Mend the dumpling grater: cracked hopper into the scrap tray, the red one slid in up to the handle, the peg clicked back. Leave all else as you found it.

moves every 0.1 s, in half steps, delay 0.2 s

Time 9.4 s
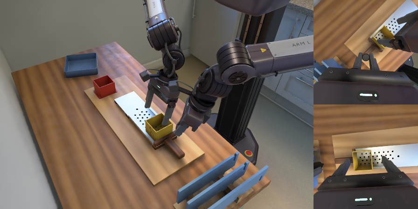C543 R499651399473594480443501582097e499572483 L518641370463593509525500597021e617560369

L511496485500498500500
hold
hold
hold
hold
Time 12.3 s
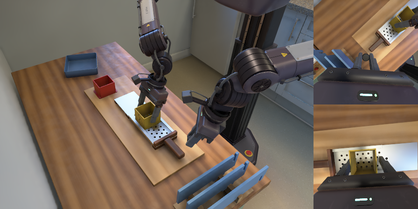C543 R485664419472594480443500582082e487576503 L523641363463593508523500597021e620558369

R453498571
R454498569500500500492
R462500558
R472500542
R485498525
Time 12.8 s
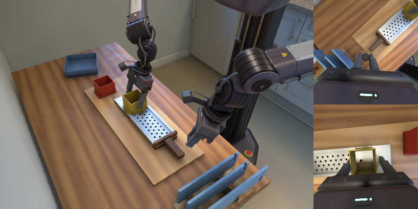C543 R472664437472594480443500582081e480573521 L523641363463593508523500597021e620558369

hold
hold
R501500501500500500492
hold
hold
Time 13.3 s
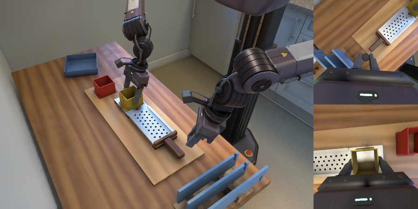C543 R470664440472594480443500582069e479572524 L523641363463593508523500597021e620558369

hold
R501498501500500500495
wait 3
R500468503
R497438506
R484424520500504500500
R467426538500506500500
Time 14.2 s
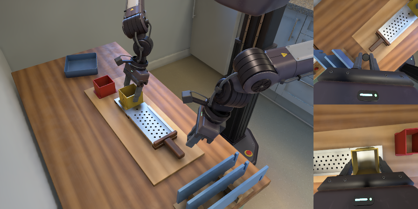C543 R470660439472594480443500582069e479571525 L523641363463593509523500597021e620559369

R447452557500508500500
R432484573501510499500
R426500579500510500500
R426502579500510500500
R426502579500510500500e503480552
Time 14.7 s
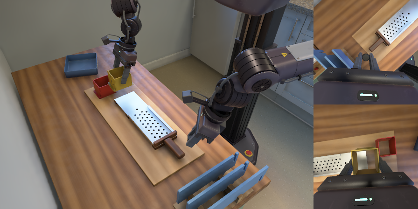C543 R455648455471594483449500586069e476563540 L523641363463593508523500597021e620558369

R426500579500512500500
R426500579500512503500
R429502579501510501500
R428502577500510500500
R428502577500510500500
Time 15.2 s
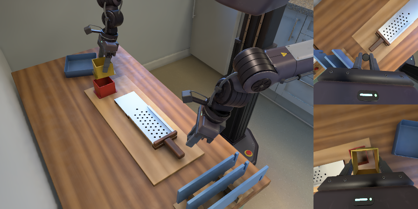C543 R434648477469594486459499591069e478559555 L523641364463593508523500597021e620558369

R426506579499512501500
R428508577499512501500
R429510576500510500500
R429512576501510501500
R430516575501510501500
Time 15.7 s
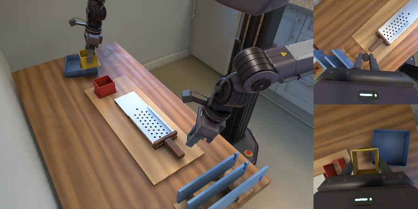C543 R413651498468594489468500595069e480557561 L523641364463593508523500597021e620558369

R436518569500510500500
R451514555500508500500
R469508536500506503500
R486500517
hold
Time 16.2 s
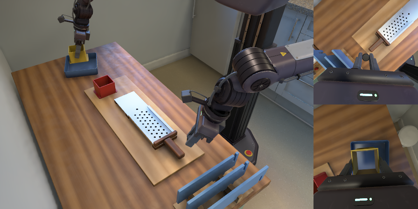C543 R397655515467594492476500597069e479559557 L522641364463593508523500597021e620558369

R504496501500500500500
hold
hold
hold
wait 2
R506496497
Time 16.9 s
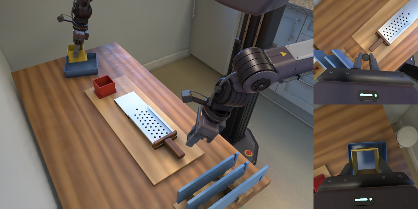C543 R397655515467594492476500597069e479559557 L522641364463593508523500597021e620558369

hold
hold
hold
R507522504
R512548508
R510556507
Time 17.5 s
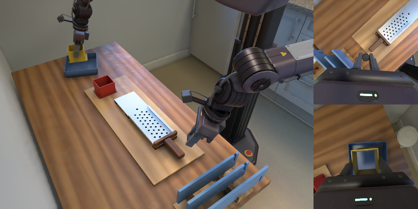C543 R397656515466594492476500597069e479560557 L523641364463593508523500597021e620558369

R506550503
R504538501
R503524500
R503510500
R503502500500500500518
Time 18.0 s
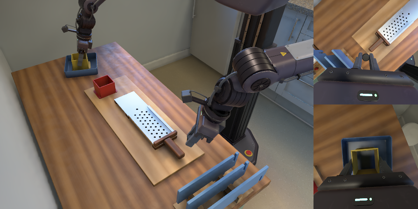C543 R399669516467594492476500597069e479565553 L522641364463593508523500597021e620558369

hold
hold
hold
hold
hold
hold
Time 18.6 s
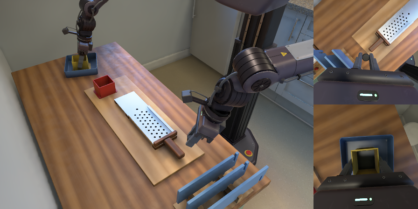C543 R399671516467594492476500597069e479566552 L523641364463593508523500597021e620558369

hold
hold
hold
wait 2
R503468500
R504438498500500500512e495464523
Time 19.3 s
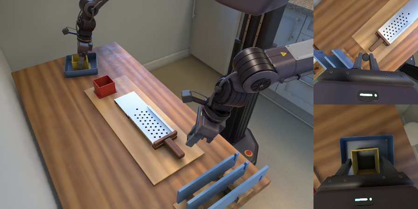C543 R399671516467594492476500597087e479567552 L523641364463593508523500597021e620558369

R512420490500498500500
R525420474500496500500
R541446448500492500500
R554480425500486500500
R561498414500484500500
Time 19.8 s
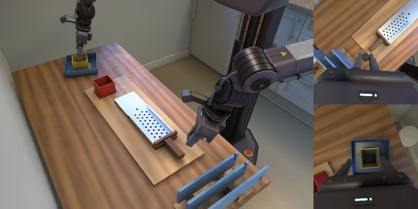C543 R404653510467594491473500596096e479557560 L523640364463593508523500597021e620558369

R562502413500484500500
R564502414500486500500
R564502417500486500500
R562504419500484500500
R562504416499484499500
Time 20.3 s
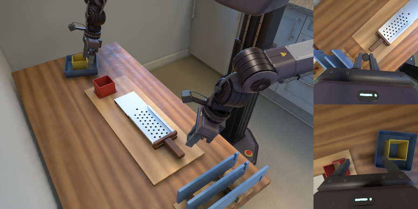C543 R420654486468594486459500591099e478560555 L523641364463593508523500597021e620559369

R561502417499486499500
R558502423500486500500e491508448
R543502442500490500500
R530500462500494500500
R516500482500496500500
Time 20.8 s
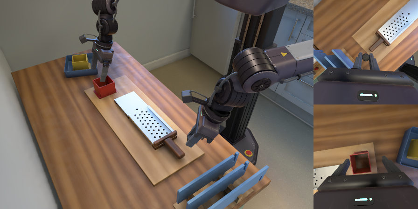C543 R435655464471594482448500585099e476562545 L523641363463593508523500597021e620558369

R506498497
hold
hold
hold
hold
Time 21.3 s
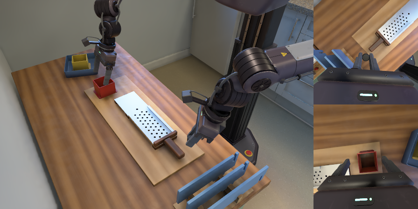C543 R437655462471594482446500584099e476563543 L523641364463593508523500597021e620558369

hold
R500500503
R499500504
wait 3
R507516510500496500500
R510534515500494500500
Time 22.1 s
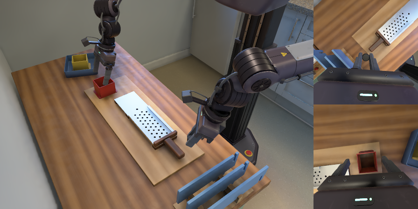C543 R437655462471594482446500584099e476563543 L523641363463593508523500597021e620558369

R509544514500496500500
R503544508500498500478
R500538503
R503530500
R503516500
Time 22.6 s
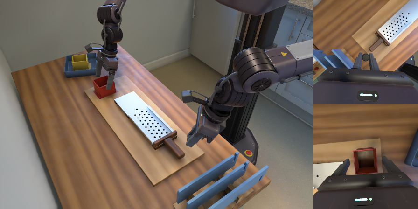C543 R438665465472594481443500582099e478567543 L523641364463593508523500597021e620558369

hold
hold
R502498504500500500487
hold
R501498501
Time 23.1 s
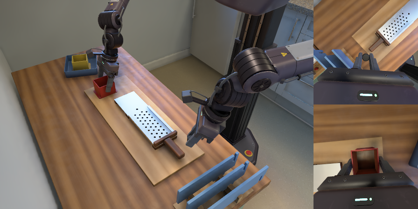C543 R438668464472594481443500582071e478568542 L523641363463593508523500597021e620558369

hold
R501498501499500499494
R501498501
hold
hold
R503472500
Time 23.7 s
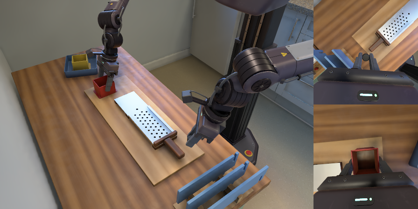C543 R438668465472594481443500582069e478568543 L523641363463593508523500597021e620558369

R508448497
R530446479
R557460460
R572478447
R577494441
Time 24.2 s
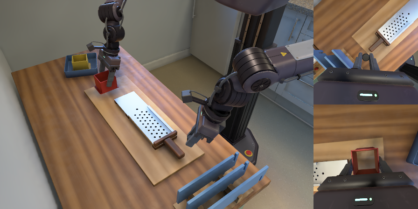C543 R445658460472594480443501582069e477565543 L523640364463593508523500597021e620558369

R579502439
R579502442
R569506450500498500500
R555512456e508514445
R539516468
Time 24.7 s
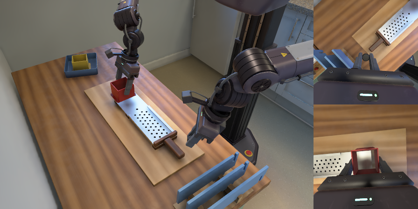C543 R465659444472594481443500582069e478570529 L523641363463593508523500597021e620558369

R523514478
R511508491
hold
R500498503
hold
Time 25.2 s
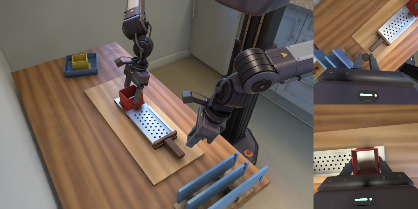C543 R471662438472594481443500582069e480572523 L523641363463593508523500597021e620558369

hold
R506506497
R511512494
R512508492501502501500
R512502490
R511498488
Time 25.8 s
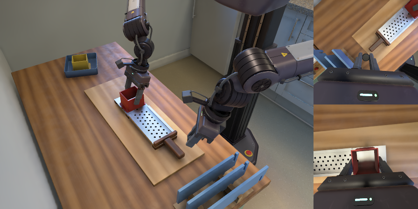C543 R472664437472594481443500582069e480574521 L523641363463593508523500597021e620558369

R508496491
R508496491
R508496488499500499500
R509496487
R514496485500500500510
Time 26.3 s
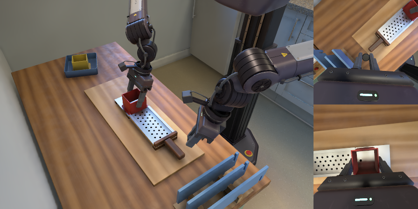C543 R475664433472594482443499582069e481574517 L523641363463593508523500597021e620558369

R514496485500500500500
R512498487
R507498493
hold
hold
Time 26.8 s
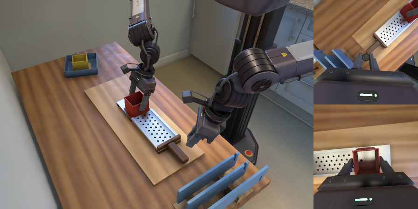C543 R478663429472594482443499582079e483575513 L523641363463593508523500597021e620558369

hold
hold
R503500500
R504502498
R507504496
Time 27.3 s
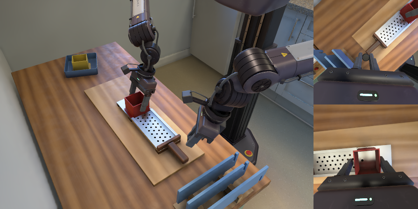C543 R478663428472594481443500582079e483575513 L523641363463593508523500597021e620558369

R507502493
R508498491
R508498491
hold
hold
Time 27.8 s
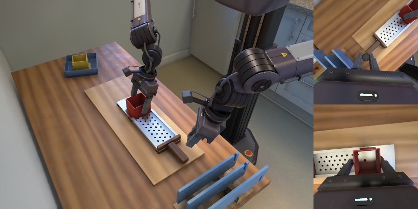C543 R480664426472594482443499582079e484576510 L523641363463593508523500597021e620558369

hold
hold
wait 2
R514498485
R526498467
R539498449
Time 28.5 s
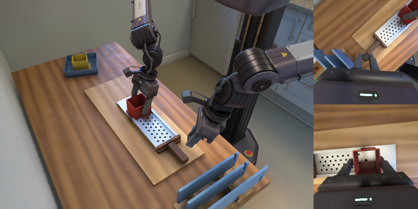C543 R480664425472594482443499582079e484576510 L523641363463593508523500597021e620558369

R545498438
R549498433
R549498433
R549498436
R547496438
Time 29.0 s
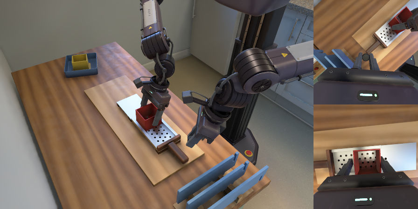C543 R493664407472594482443499582079e496577491 L523641363463593508523500597021e620558369

R538496448
R528496461
R520498475
R515498484
hold
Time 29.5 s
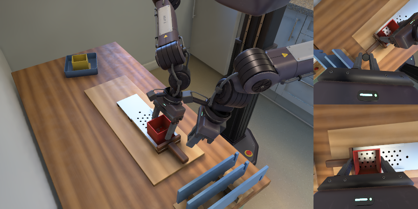C543 R502664393472594482443499582079e508575478 L523641363463593508523500597021e620558369

hold
R500498503
hold
hold
R499494507500500500508
R496488510
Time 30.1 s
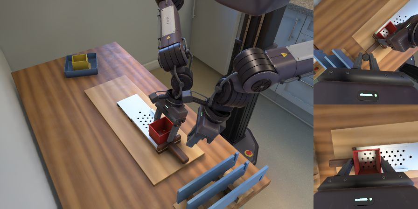C543 R503664392472594482443499582079e510575477 L523641363463593508523500597021e620558369

R497464509
R497442509499500499460 L497498509
R484434523494502495460 L484500529500504500500
R470440543490502490460 L468502552500508500500
R454466564484502485460 L452502572500510500500
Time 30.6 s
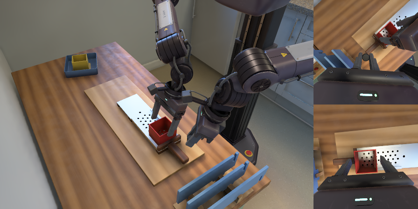C543 R502655393473594481443501582087e506573479 L522641364463593509523500597021e620559369

R446492578480502481460 L442502585499510501500
R442508583478502480460 L439504591499510501500
R443512578478502480460 L442504591501512501500
R445520574481502479462 L445504588501512501500
R443528570480502481500 L446506587500512503500
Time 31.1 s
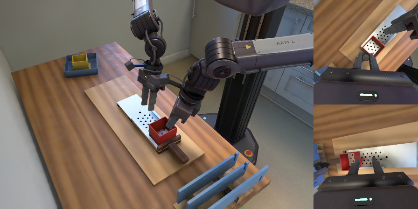C543 R487651414489592463448526581023e483576514 L506642388464592513534500594021e604564371

R442536569480502481500 L444506587500512503500
R443540564480502481500 L442506588501510501500
R455544548482500484500 L442508588501510501500
R470548532488500489500 L445516585500510503500
R489546512494502495500 L454536575500508503500
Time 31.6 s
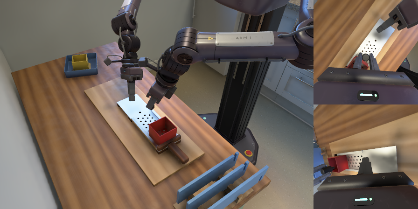C543 R471661431505585447456549575000e483579538 L489645412464592518544500590021e585569379

R503542500 L465554563500506500500
R507534496 L480560542
R504524498 L492554520
R504512501 L500548508500500503500
L501536501
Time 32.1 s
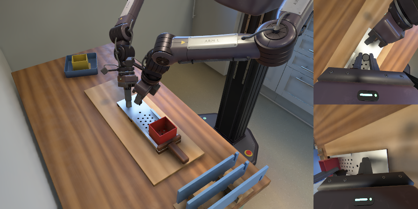C543 R470671432506583444458553574000e485582537 L480659427465592519548500588021e573575389

L501520499
L501504499
hold
hold
hold
